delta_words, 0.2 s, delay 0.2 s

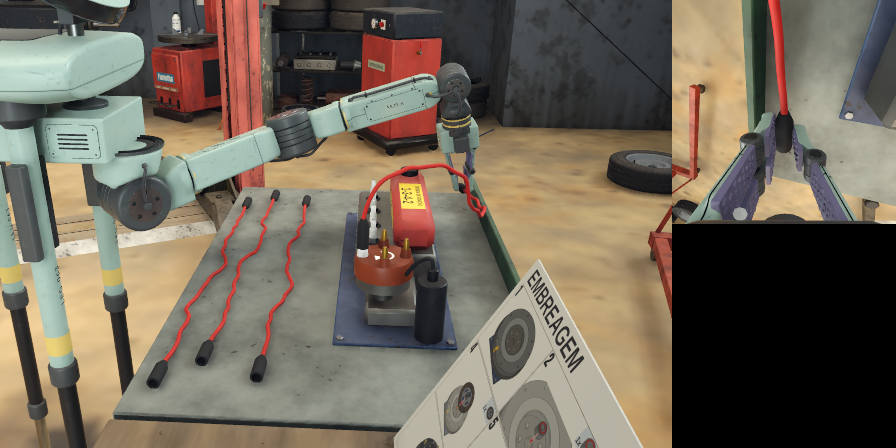R 299 475 1427, 19 96 18, -98 20 -3, 17. Base. Camera 573, 0 38 93, 100 -1 0

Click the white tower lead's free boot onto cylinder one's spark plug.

R left 2 up 42 near 1 tipnear 12 ccw 11 tipright 8 close 17 B500500500
